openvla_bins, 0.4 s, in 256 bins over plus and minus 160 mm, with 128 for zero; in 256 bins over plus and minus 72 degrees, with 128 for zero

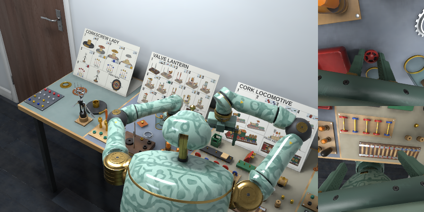R 249 139 1569, -2 80 60, 96 17 -20, 110. L 68 151 1914, -3 80 61, -59 -50 63, 28. Base. Camera 1299, 2 -80 -60

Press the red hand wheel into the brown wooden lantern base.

128 128 128 128 128 128 255 117 76 85 127 137 134 0 128 128 128
